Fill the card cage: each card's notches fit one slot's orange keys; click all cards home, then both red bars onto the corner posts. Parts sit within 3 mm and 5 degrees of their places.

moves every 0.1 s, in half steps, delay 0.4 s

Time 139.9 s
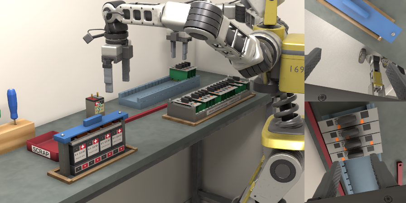C519 R531637814500600500577500436050e600581792 L474607611500600500535500594110e531552568

hold
R500502500
R498500499502500501460
R500500500500500500460
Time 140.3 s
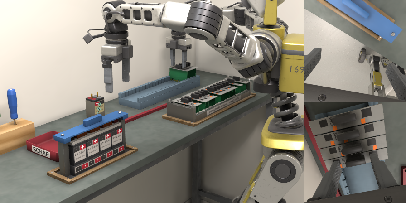C519 R530646813500600500577500436050e599584793 L474607611500600500535500594110e531552568

R500500500500500500460
R500500500500500500490
R500494500500500500490
R502472501500500500490
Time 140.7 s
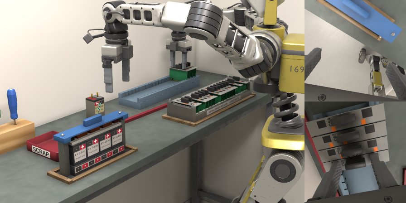C519 R530647813500600501577500436045e599584793 L474607611500600500535500594110e531552568

R504446498
R517424485
R534416470
R546426451
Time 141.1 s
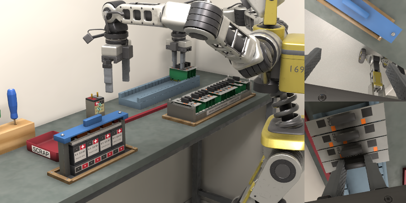C519 R530647813500600500577500436031e599584793 L474607611500600500535500594110e531552568

R549446432
R535468413
R516486398
R503498392499500497500e498490499
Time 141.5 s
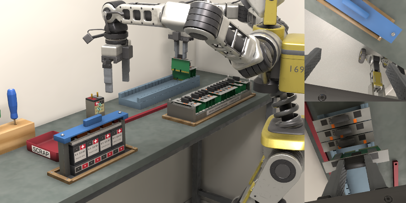C519 R534632810500600501577501436031e604581793 L474608611500600500535500594110e531552568

R497504391501500498500e481484497
R495504390501500498500
R495504390499500497500
R494504391499500497500
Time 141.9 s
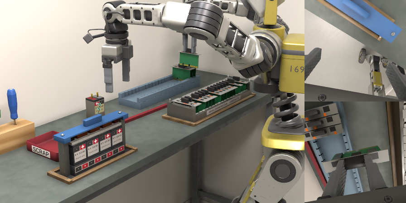C519 R541624793500600501577501436031e613580794 L474607611500600500535500594110e531552568

R494504391501500498500
R496504392501500498500e437476483
R496504392501500498500e433472478
R495504394501500498500e426472471
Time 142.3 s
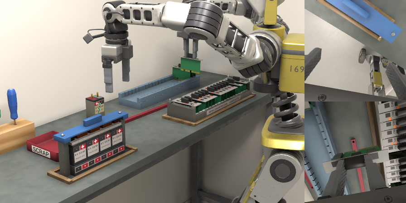C519 R541625770501600502577501436031e607577793 L474607611500600500535500594110e531552568

R495504394501500498500e422474466
R494504399
R495508409
R496518428
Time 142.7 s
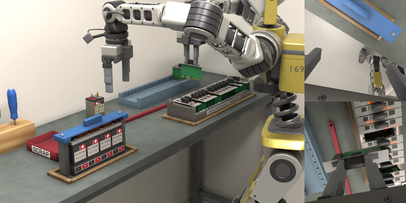C519 R540626747503600504577500436031e594572790 L474608611500600500535500594110e531552568

R498526448
R499528473
R499522490
hold
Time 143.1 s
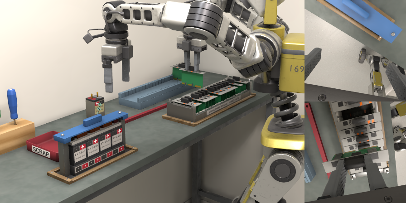C519 R539627725504600505577500436031e578568781 L474607611500600500535500594110e531552568

hold
R500500500
hold
R500504500
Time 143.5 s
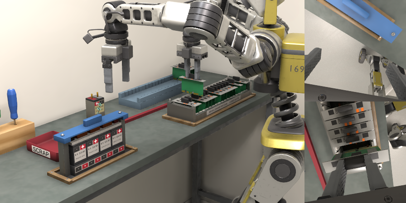C519 R538632718503600505577500436031e572569778 L474608611500600500535500594110e531552568

R497518501
R497532501502500501500
R497534501
R500530500502500501500
R499530502e495506497
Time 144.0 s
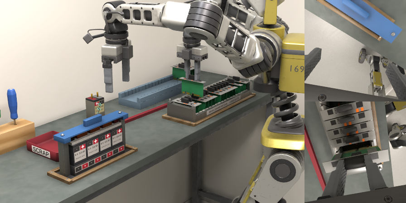C519 R538634718503600504577500436031e571569778 L474607611500600500535500594110e531552567

R498534503
R496534502
R499536502
R500536500
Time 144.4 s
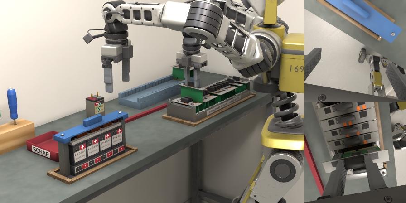C519 R538641718503600506577501436031e570572778 L474607611500600500535500594110e531552567

R500536500
R500532500
R500528500
R500526500
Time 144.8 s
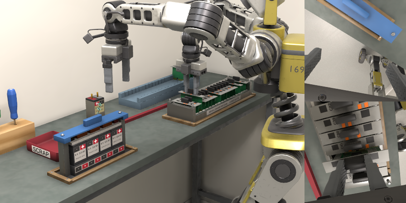C519 R538648718503600506577501436031e569575777 L474607611500600500535500594110e531552568

R500530500
R500532500
hold
R500522500
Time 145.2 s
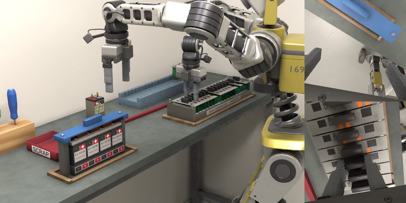C519 R538653718503600506577501436031e567579777 L474607611500600500535500594110e531552568

R500512500
R500504500
R500498500
R500496500
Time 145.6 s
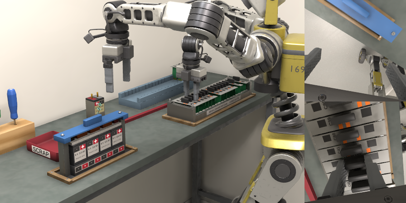C519 R538653718503600506577502436031e567579777 L474607611500600500535500594110e531552568

hold
hold
R500496500500500500519
hold
hold
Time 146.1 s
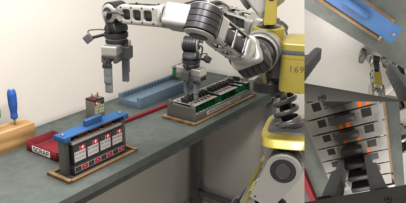C519 R538653718503600506577501436031e567579777 L474608611500600500535500594110e531552568

hold
R500484500
R501452503
R500430522
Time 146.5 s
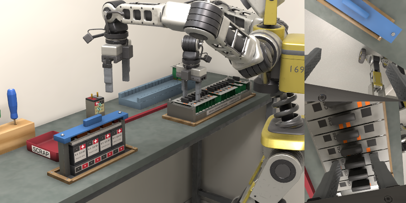C519 R538653718503600506577502436050e567579777 L474607611500600500535500594110e531552568

R499428549e552466529
R498446580e569480537
R497474600497500501500e581500543
R496494609
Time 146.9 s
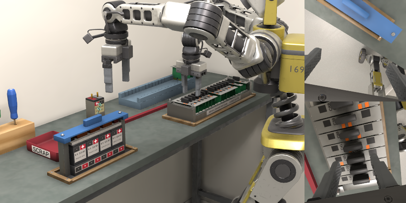C519 R538646719503600506577502436050e569576778 L474607611500600500535500594110e531552568

R496498612
R497500610499500502500
R497500610
R496500612499500502500
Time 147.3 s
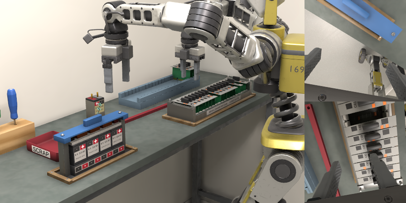C519 R537637737502600504577501436050e582573785 L474608611500600500535500594110e531552568

R495500611
R496500609499500502500
R496498609e528504504
R496498612499500502500e518500502
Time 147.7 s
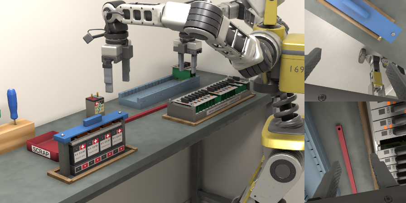C519 R536637760501600503577501436050e598577791 L474607611500600500535500594110e531552567

R496498612
R497500608
R496500602500498500500
R496498590
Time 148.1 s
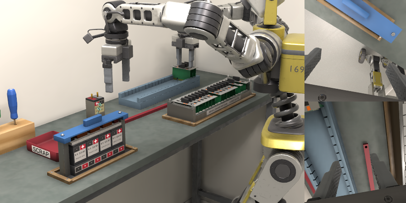C519 R535636784501600501577500436050e606580793 L474607611500600500535500594110e531552567

R497498574500500500500
R497498556
R496500536
R497500519
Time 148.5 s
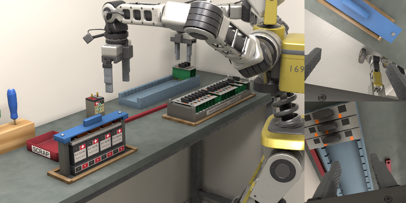C519 R535636807500600500577500436050e606581793 L474607611500600500535500594110e531552567

hold
hold
hold
hold
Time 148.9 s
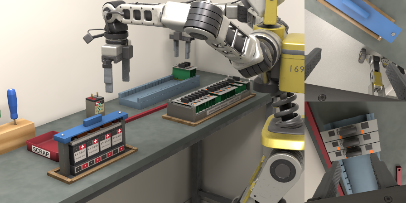C519 R534636817500600500577500436050e602581793 L474607611500600500535500594110e531552567

R501518498
R499536497
R498546499
R498542499
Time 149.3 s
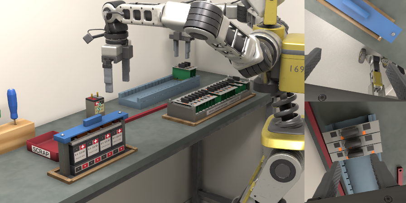C519 R534636818500600500577500436050e602581793 L474607611500600500535500594110e531552567

R498532499
R500520500
R500510500
hold
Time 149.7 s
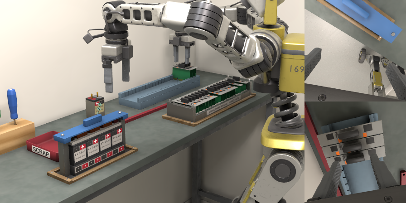C519 R534643818500600500577500436050e602583793 L474607611500600500535500594110e531552568

hold
R500498500500500500460
R500498500500500500460
R500500500499500502460
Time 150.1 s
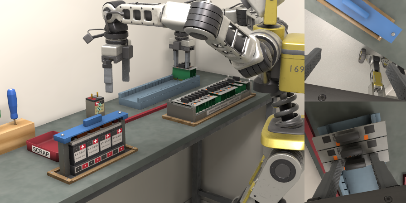C519 R534647817500600500577500436050e601585793 L474607611500600500535500594110e531552568

R500500500499500502490
R500496500500500500490
R501474498500500500490
R505446496e510478499
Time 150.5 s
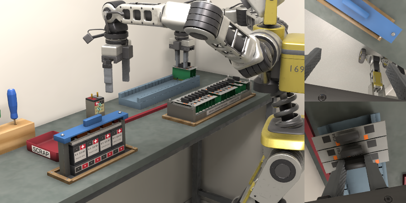C519 R534647817500600500577500436031e601585793 L474607611500600500535500594110e531552568

R519422486e526470500
R536414471
R553428456501500498500
R566448443
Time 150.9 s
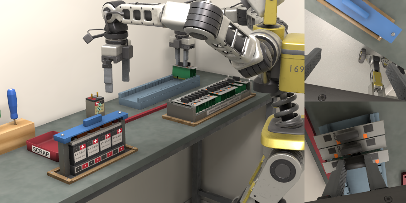C519 R534644817500600500577500436031e602584793 L474608611500600500535500594110e531552568

R574470431502500497500
R575486425
R575498422501500496500
R576504420501500496500
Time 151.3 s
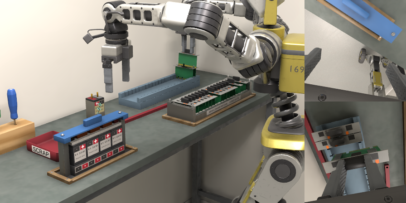C519 R543628810500600501577501436031e611580793 L474607611500600500535500594110e531552568

R574508419502500497500
R573508421502500497500
R572508423
R566510428499502497500
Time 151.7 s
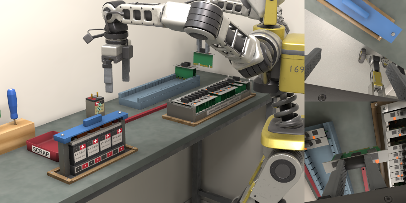C519 R559625794501600503577501437031e627584793 L474607611500600500535500594110e531552568

R554518442
R539528459
R521530475e517520489
R509524489e513514494
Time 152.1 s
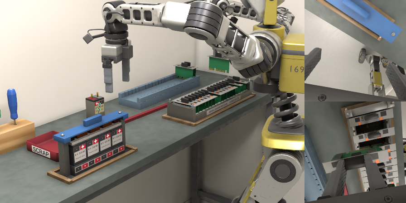C519 R574626778503600505577501437031e639590790 L474607611500600500535500594110e531552568

R502512497e507506497
hold
R500500500
hold
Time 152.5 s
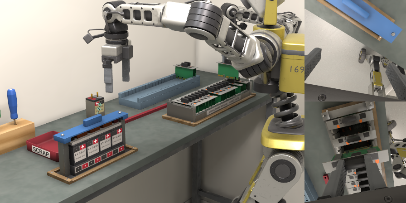C519 R581632770504600504577500436031e646595787 L474608611500600500535500594110e531552568

R500502500
R500518500
R500534500502498501500
R500536500
R500528500
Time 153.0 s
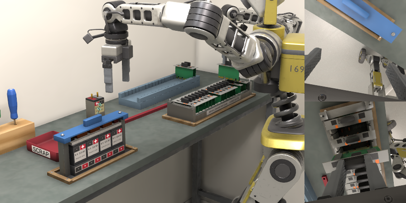C519 R581633770504600504577500436031e647595786 L474607611500600500535500594110e531552567

R499524502
R496520502
R498512503
hold
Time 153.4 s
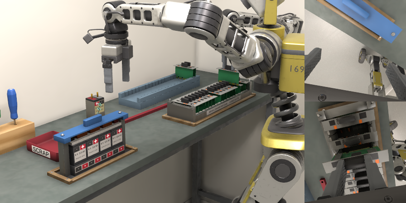C519 R581638770503600505577501437031e648596785 L474607611500600500535500594110e531552567

hold
hold
R497520501
R497540501
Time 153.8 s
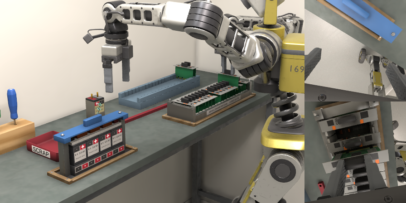C519 R581642770503600505577500437031e649596785 L474607611500600500535500594110e531552567

R500546500
R500538500
R500532500
R500528500
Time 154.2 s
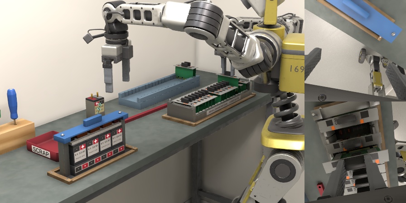C519 R581645770504600504577500437031e649596785 L474607611500600500535500594110e531552567

R500526500
R500532500
R502534501
R500530500e504512498
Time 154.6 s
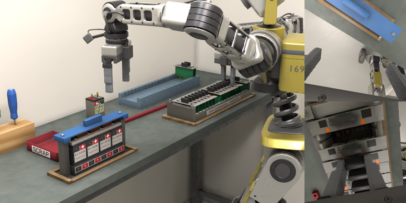C519 R581653770503600505577501437031e649595785 L474607611500600500535500594110e531552567

R500522500e504512498
R500510500e506502499
R500502500e504502498
R500496500e504504498
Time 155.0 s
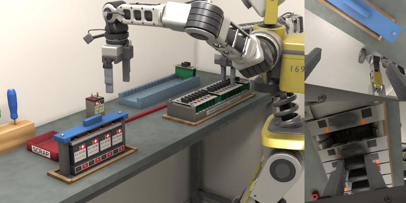C519 R581653770503600506577501437031e649594785 L474608611500600500535500594110e531552567

R500494500e506500499
hold
hold
hold
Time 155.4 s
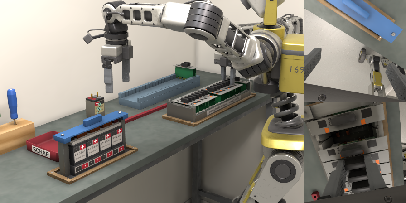C519 R581653770503600506577501437031e649596785 L474608611500600500535500594110e531552568

R500494500497500501519
hold
hold
hold
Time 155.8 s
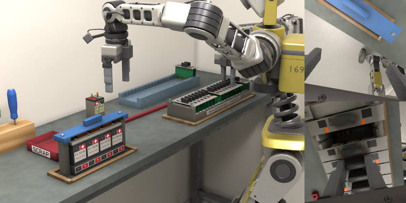C519 R581653770503600505577501437031e649596785 L474607611500600500535500594110e531552568

R499484502
R498452503
R486430517
R467430540
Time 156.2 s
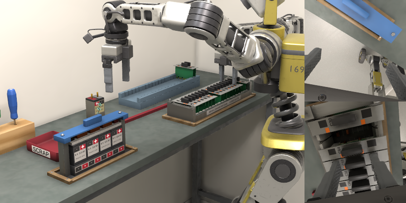C519 R581653770503600504577500437050e649596785 L474607611500600500535500594110e531552568

R447448563
R434474579497500501500
R428492585496500502500
R427498586498500503500
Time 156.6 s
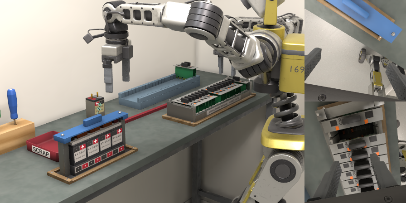C519 R579642773503600504577501437050e648596785 L474607611500600500535500594110e531552568

R426500588
R428500589499500502500e430466512
R429500587499500502500e427468510
R432498587501500503500e422476506
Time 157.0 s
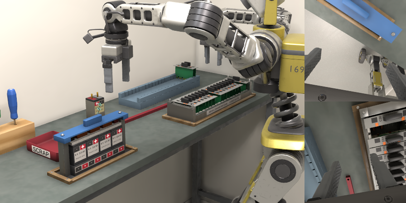C519 R565637790502600502577500436050e637590790 L474607611500600500535500594110e531552568

R438502577501500503500e421484504
R446502565e429486499
R460502550e443488496
R475502534
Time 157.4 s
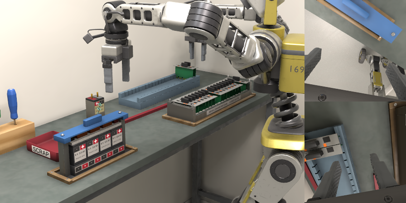C519 R550636808501600500577499436050e622583793 L474608611500600500535500594110e531552568

R485500519
hold
R499502502500500500500
hold
